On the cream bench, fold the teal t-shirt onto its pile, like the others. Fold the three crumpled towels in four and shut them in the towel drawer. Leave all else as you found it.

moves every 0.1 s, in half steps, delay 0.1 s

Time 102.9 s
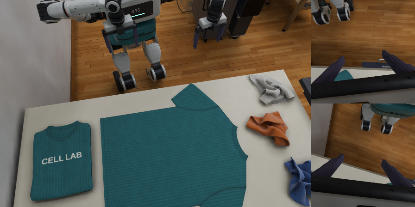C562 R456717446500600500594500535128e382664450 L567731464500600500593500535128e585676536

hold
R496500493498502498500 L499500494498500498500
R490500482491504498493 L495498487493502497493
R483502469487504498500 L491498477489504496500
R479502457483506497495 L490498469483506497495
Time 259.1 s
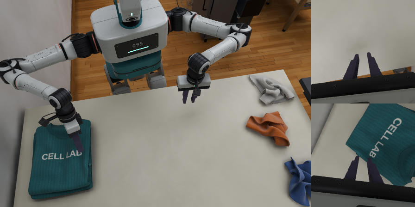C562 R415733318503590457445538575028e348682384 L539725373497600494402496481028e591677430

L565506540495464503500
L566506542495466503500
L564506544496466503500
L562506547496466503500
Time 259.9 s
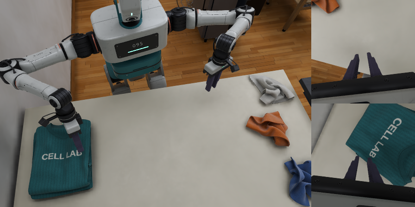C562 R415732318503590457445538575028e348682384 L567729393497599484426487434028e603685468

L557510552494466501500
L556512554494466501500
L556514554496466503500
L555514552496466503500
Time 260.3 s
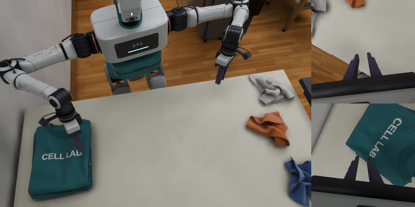C562 R415732318503590457445538575028e348682384 L582732407501598478448482416028e601690488

L553514552495464503500
L550514553495466503500
L550516553495468503500
L547520552493470506500e459518571
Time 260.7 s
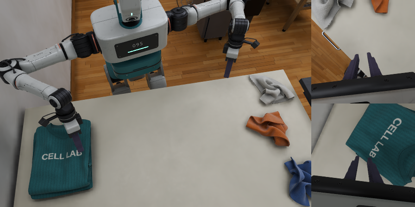C562 R415732318503590457445538575028e348682384 L591735417504597475469477408028e594693505

L543528552491474506500e452520573
L542538555491476506500e446522574
L539550560491478506500
L537560562491478506500
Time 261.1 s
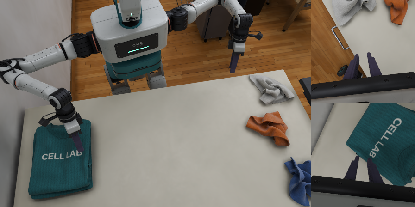C562 R415733318503590457445537575028e348682384 L601743429504595468489469406028e582697522

L535566562489476504500
L534572565489476504503e427520554
L529570562491478506500e435526542
L526566556491482506500
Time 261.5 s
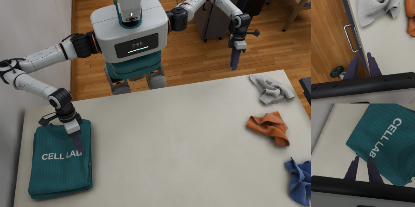C562 R415732318503590457445538575028e348682384 L608759443506592462507461408028e566701534

L519554545493486504500
L513538534496488501500
L508520519
L504506507500498500500
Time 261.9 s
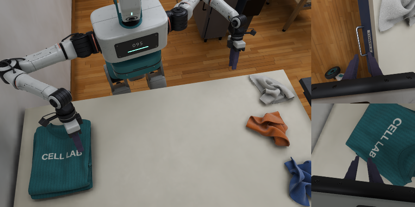C562 R415732318503590457445538575028e348682384 L611767451507591458515458411031e559703537

hold
hold
hold
hold
L506508501
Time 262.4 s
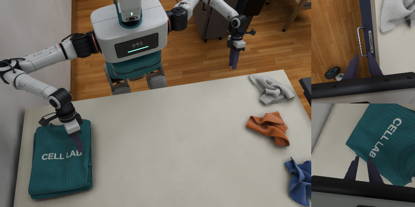C562 R415732318503590457445538575028e348682384 L611768451507591458515458411031e559703537

L513516502500500500497
L519526502
L525534503e513514491
L524538499
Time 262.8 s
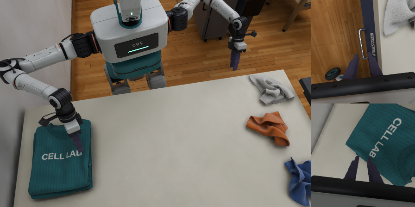C562 R415733318503590457445538575028e348682384 L615773451507591458515458411028e562705536

L520538496500500500497
L513538495
L511540492
L507540486e514512489
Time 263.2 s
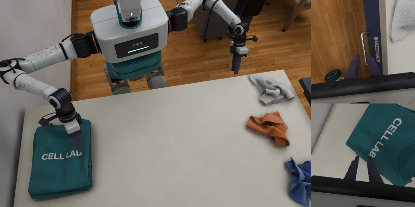C562 R415732318503590457445538575028e348682384 L619782450507591458515458411025e565706534

L505538483e516514487
L503530487
L502520491
L499510496
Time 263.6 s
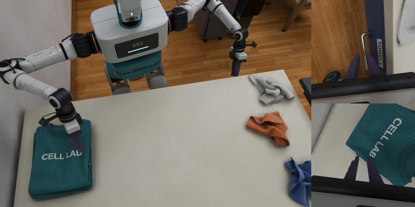C562 R415732318503590457445538575028e348682384 L620789447507591458515458411025e568708531

L500502498
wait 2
L500502500
L502504498
L501508496
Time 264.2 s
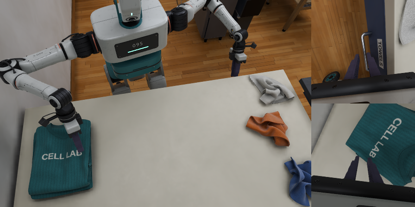C562 R415732318503590457445538575028e348682384 L620789447507591458515458411025e569708531

L501510496
L501510496
L501508496
L501510496
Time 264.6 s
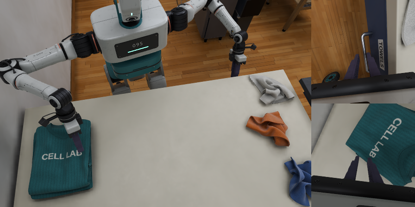C562 R415732318503590457445538575028e348682384 L620791446507591458515458411025e570709530

L501510496
L501510496
L501510496
L501510496
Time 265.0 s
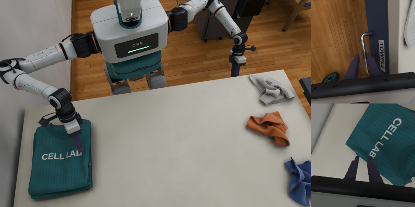C562 R415732318503590457445538575028e348682384 L620794445507591458515458411025e571709529

L501510496e503508495
L499510496
L499508496
L500506498
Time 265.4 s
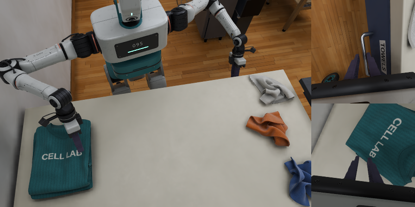C562 R415732318503590457445538575028e348682384 L620796444507591458515458411025e572710528

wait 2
L500500500500500500494
hold
L502500498500500500487
hold
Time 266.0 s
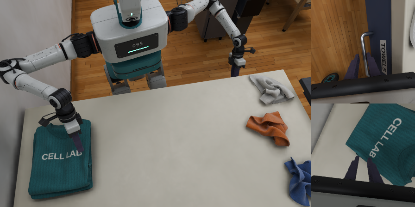C562 R415732318503590457445538575028e348682384 L620796443507590458515457411021e572710528

L498504502
hold
L500502502500500500496
L500500502
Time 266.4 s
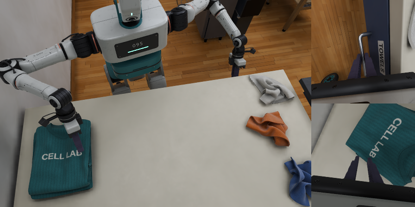C562 R415733318503590457445538575028e348682384 L620796443507590458515457411012e572710528

L500500500502500500496
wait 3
L500500498500500500490
hold
hold
L500500502
L498500509
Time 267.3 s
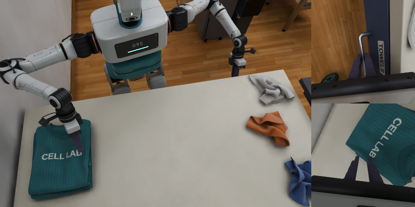C562 R415732318503590457445538575028e348682384 L620796443507591458516458411012e573710528

L496500519
L494502530
L493502534
L493502536
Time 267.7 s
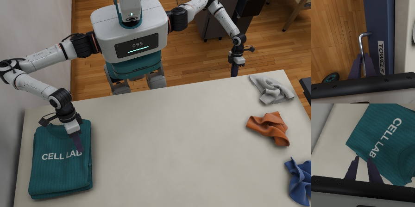C562 R415732318503590457445538575028e348682384 L619796448507591458516458411012e569709530

L493502538
L493502538
L493502538
L493502538
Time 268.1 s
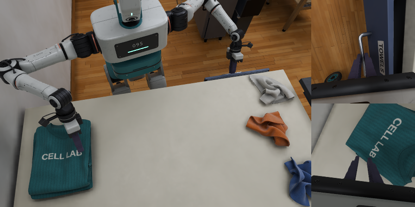C562 R415733318503590457445538575028e348682384 L618796457507590458516457411012e564708534

L493502538
L493502538
L493502538
L493502538
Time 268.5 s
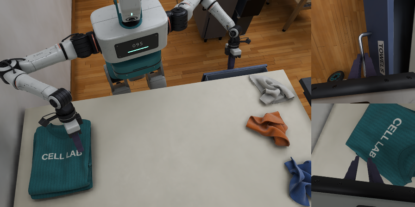C562 R415733318503590457445538575028e348682384 L617796464507590458516457411012e559707537

L493502538
L493502538
L493502538
L494502540
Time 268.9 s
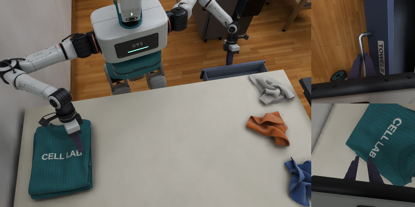C562 R415733318503590457445538575028e348682384 L615796473507590458516457411012e553706540

L494502540
L493502538
L495502536
L495502534
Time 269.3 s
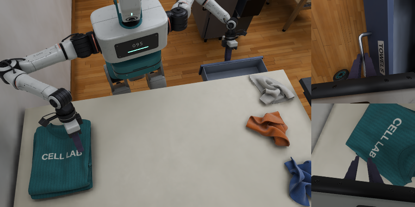C562 R415733318503590457445538575028e348682384 L614796479507590458516457411012e549705541

L496502529
L497502523
L499502516
hold
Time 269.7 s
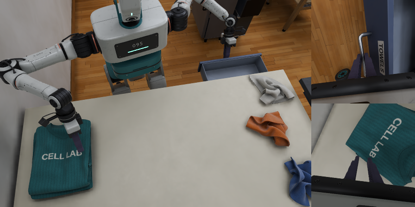C562 R415733318503590457445538575028e348682384 L613796484507590458516457411012e546705542

hold
hold
L501502504e514478499
L500502508e511470502
L500502512e504482501
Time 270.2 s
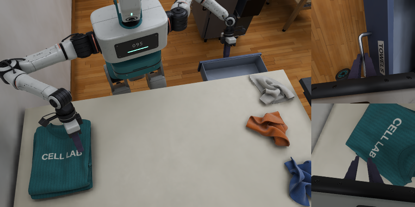C562 R415733318503590457445538575028e348682384 L613796485507590458516457411012e548701542

L498502513e504490499
L499500515e502490500
L499500515e498486502
L500500512e500486502
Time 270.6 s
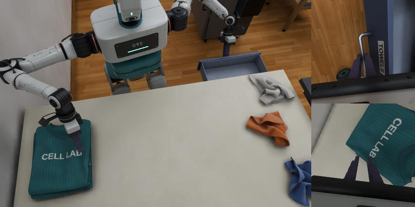C562 R415732318503590457445537575028e348682384 L613796487507590458516457411012e547699543

L500500512e504490499
L500500512e504490499
L500500512e504490499
L500500512e502492500
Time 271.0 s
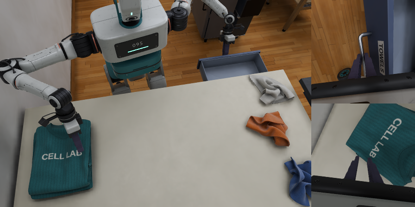C562 R415733318503590457445537575028e348682384 L612796490507591458516458411012e547697543

L500500512e502492500
L501500514e502492500
Re500506500 L501500514e500488502
L501500514e504490499
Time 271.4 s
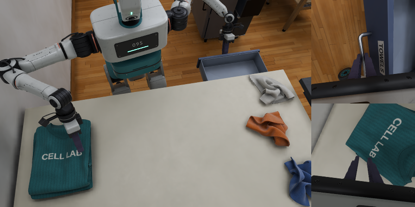C562 R415732318503590457445538575028e348682385 L612796492507591458516458411012e547695543

Re500504500 L500500512e502490500
L500500512e502488500
L501500514e502494500
L500500512e500488502
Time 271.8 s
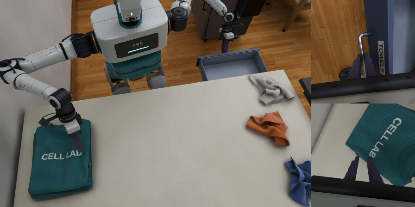C562 R415733318503590457445537575028e348682384 L611796495507591458516458411012e547693543

L501500514e500490500
L500500512e498494500
L500500512e498494500
L500500512e500492500
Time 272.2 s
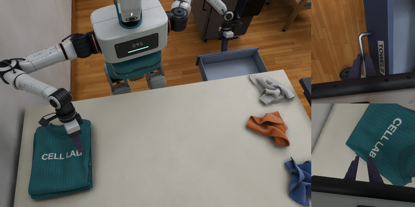C562 R415732318503590457445538575028e348682384 L611796497507591458516458411012e547692543

L501500514e500492500
L501500514e500492500
Re502498500 L501500514e502488500
L501500514e502490500
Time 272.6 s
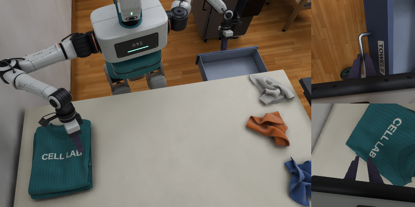C562 R415733318503590457445537575028e348681385 L611796500507590458516457411012e547690543

Re500506500 L500500512e502490500
L500500512e500492500
Re500506500 L500500512e500494500
L500500512e500494500
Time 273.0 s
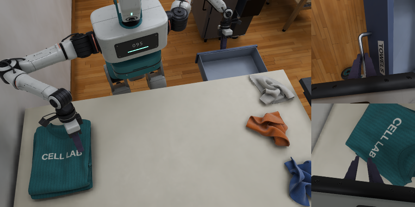C562 R415732318503590457445537575028e348681385 L610796502507591458516458411012e547689543

L501500514e498494500
L500500512e500494500
L501500514e502492498
L501500514e502492500
